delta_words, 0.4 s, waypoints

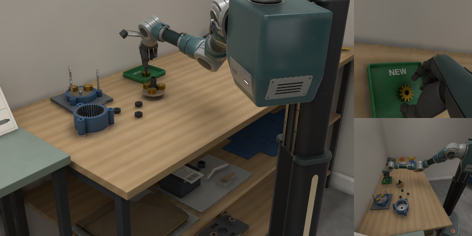R -127 687 1817, 0 100 -1, -17 1 99, 31, tips 15 15 124, 15 78 125, 7 43 74, -10 41 66, -21 39 60. Base. Camera 731, 0 45 89, 100 -1 0

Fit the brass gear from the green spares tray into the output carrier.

R right 3 down 27 away 1 cw 6 open 1t500500500i500500500m500500500r500500499l500500500 B500500500
